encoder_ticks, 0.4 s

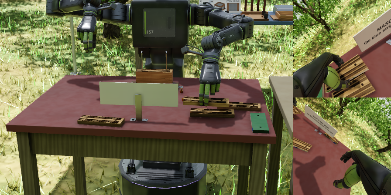R joints 114 72 -94 130 76 -80 59, 417 -262 217, 0 0 -100, 100 0 0, 69, tips 15 5 125, 24 89 126, 6 89 126, -10 40 66, -21 39 60. L joints 86 37 -90 67 68 -54 38, 675 244 79, 0 -3 -100, -100 0 0, 51, tips 15 -12 125, 24 -78 126, 7 -78 125, -10 -40 58, -21 -40 53. Torso joints 353. Base. Camera 2212 276 616, -93 -15 -32, -16 99 -2
3345,2868,983,3528,2917,1135,2721,69,15,5,125,24,89,126,6,89,126,-10,40,66,-21,39,60,3030,2468,1020,2810,2823,1429,2476,51,15,-12,125,24,-78,126,7,-78,125,-10,-40,58,-21,-40,53,353,0,0,2048

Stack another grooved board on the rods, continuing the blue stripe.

3345,2866,983,3527,2917,1135,2720,70,15,4,125,23,89,126,6,90,126,-10,40,65,-21,39,60,3073,2568,1022,3124,2752,1299,2679,36,16,-36,121,23,-66,124,6,-67,123,-11,-42,57,-21,-41,52,353,0,0,2048
